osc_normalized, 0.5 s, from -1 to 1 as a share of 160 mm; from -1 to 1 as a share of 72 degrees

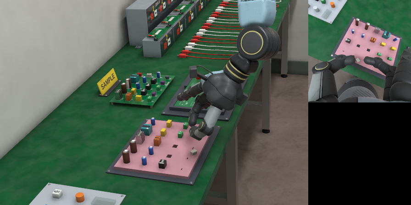R 456 338 77, 53 29 -80, 53 -84 5, 22, tips 0 -24 158, 30 122 159, 0 22 160, -30 124 157. Camera -110 1329 736, 50 -74 -45, -85 -52 -9

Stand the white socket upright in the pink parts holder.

[0.004, 0.003, -0.007, 0.044, -0.084, -0.324, 0.71, 0.000, 0.000, 0.000, 0.000, 0.000, 0.000, 0.000, 0.000, 0.000, 0.000, 0.000, 0.000]
